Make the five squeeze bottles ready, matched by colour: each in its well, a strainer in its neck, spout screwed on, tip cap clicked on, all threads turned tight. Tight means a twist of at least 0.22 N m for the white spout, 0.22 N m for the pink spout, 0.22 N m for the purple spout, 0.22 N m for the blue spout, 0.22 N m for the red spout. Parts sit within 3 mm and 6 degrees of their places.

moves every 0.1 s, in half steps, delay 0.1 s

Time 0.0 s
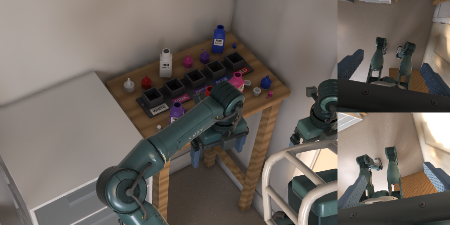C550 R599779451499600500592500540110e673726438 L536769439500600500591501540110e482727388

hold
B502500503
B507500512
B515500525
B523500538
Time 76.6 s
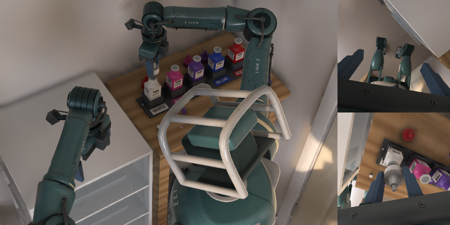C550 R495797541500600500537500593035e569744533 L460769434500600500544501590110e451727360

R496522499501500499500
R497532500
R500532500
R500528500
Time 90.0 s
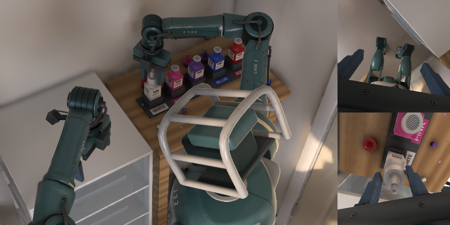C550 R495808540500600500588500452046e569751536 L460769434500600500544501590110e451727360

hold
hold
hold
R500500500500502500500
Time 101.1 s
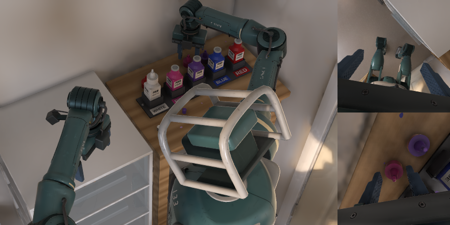C550 R525829585500600500597500474047e582766538 L460769434500600500544501590110e451727360

R499512499
hold
R500500500
R499500501500500500478
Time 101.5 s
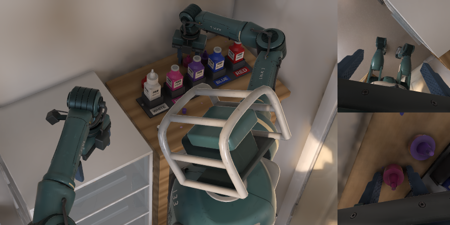C550 R525833585500600500597500474047e582766538 L460769434500600500544501590110e451727360

hold
hold
hold
hold
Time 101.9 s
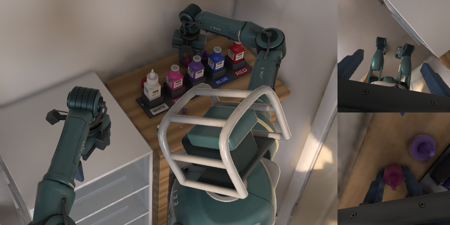C550 R525833585500600500597500474035e582766538 L460769434500600500544501590110e451727360

hold
R500488500
R500470497500498500500
R496444490500488500500e508498497
R491424477499472499500e510496496
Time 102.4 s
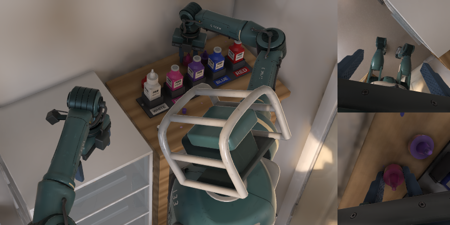C550 R525831585500600500597500474035e583766538 L460769434500600499544501590110e451727360

R484410459499450499500e508486494
R477408444499432499500e511484491
R474408435499420499500e504476493
R471414430497414500500
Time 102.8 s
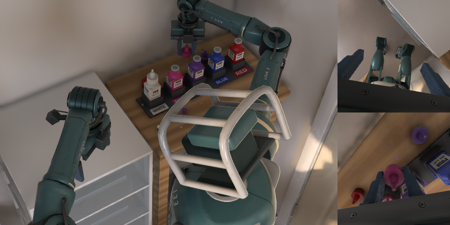C550 R522813577500600501600500508035e585764537 L460769434500600499544501590110e451727360

R471432427497412500500
R472456428497414500500
R475480434497418500500
R477494441499428499500
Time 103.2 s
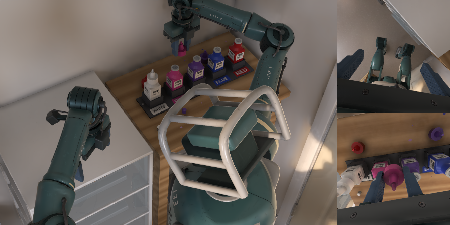C550 R516798562500600500575500566035e585759535 L460769434500600499544501590110e451727360

R482500458500446500500
R488500475499466501500
R496502487499484501500
R499502496
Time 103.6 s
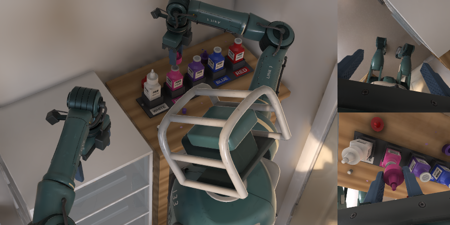C550 R513797552500600500542500591035e584757535 L460769434500600499544501590110e451727360

hold
hold
R500510500
R499520499
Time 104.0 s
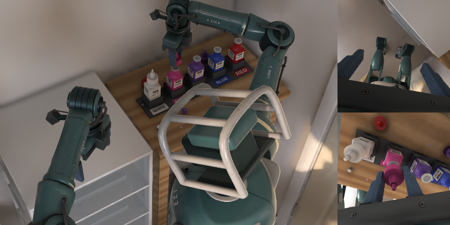C550 R513797552500600500541500591035e584757535 L460769434500600500544501590110e451727360

R499530499
R500530500
R500526500
R500518500
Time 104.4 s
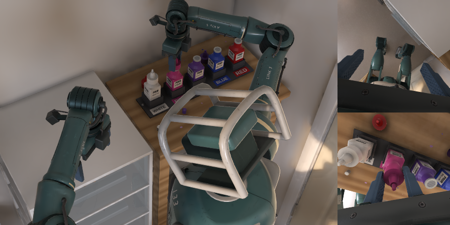C550 R513803552500600500541500591035e585760536 L460769434500600500544501590110e451727360

R500508500
R500502500
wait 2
R500504500
R500508500
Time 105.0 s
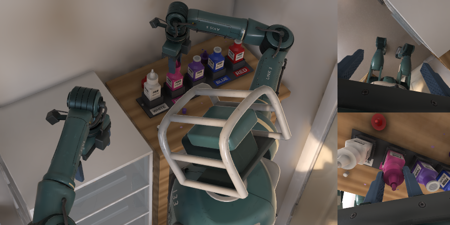C550 R513805552500600500541500591035e585761536 L460769434500600500544501590110e451727360

R500510500
R500506500500502500500
R500504500500518500500
R500504500500540500500
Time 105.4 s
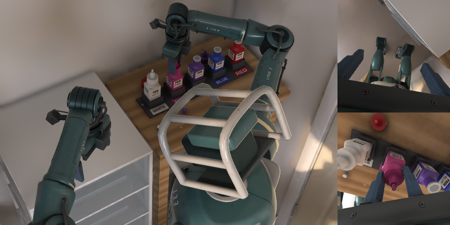C550 R512806551500600500541500591035e585762536 L460769434500600500544500590110e451727360

R500504500500572500500
R500504500500600500500e503504500
R500504500500612500500
R500504500501616501500
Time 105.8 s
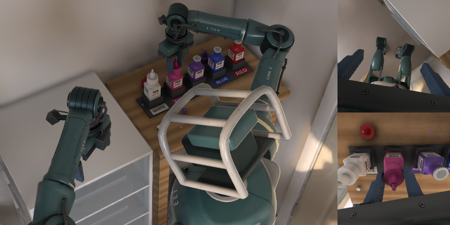C550 R512806551500600501572500570035e585761536 L460769434500600500544501590110e451727360

R500504500500616503500
R499504501500616503500
R497504500500616503500
R497504500501616501500
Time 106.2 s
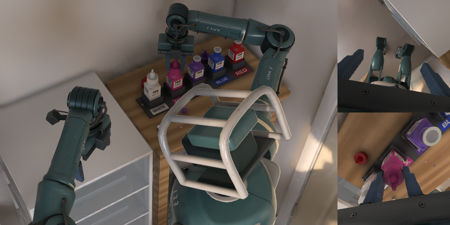C550 R513806551500600500599500484035e585760535 L460769434500600500544501590110e451727360

R499504501501616501500e501496499
R499504501501614501500
R499504501501616501500
R499504501501616501500
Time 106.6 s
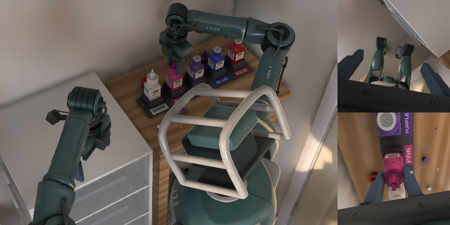C550 R513806551500600500555500416035e585758535 L460769434500600500544501590110e451727360

R499504501503616503500
R499504501503616503500
R499504501503616500500e499488496
R500504503503616500500
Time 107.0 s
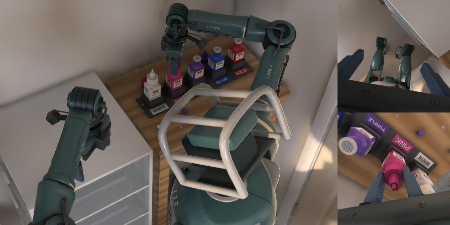C550 R512807551499600500475500403035e585755534 L460769434500600500544501590110e451727360

R500504503501614501500
R500504503501616501500
R500504503500616500500
R500504503500616500500
